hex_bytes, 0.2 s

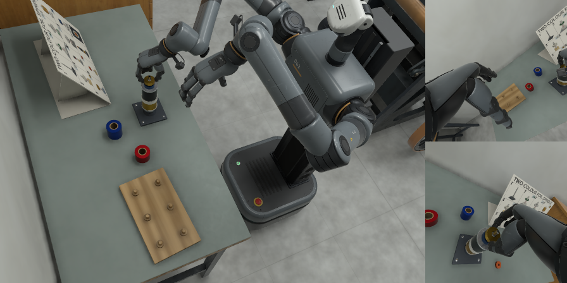R -75 1070 858, 1 100 -3, -100 1 -2, 17, tips 16 24 123, 26 70 125, 6 45 64, -13 42 57. L 91 823 641, 0 100 0, 91 0 41, 96, tips 17 13 122, 29 -106 123, 6 -107 125, -18 -107 121. Base. Camera 2058, 12 86 50, 99 -14 0

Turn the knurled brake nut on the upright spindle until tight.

7F97F98017F0809D29F96800800800800800800800800800800800800800800800800800800000800800800800800800800800800800800800800800800
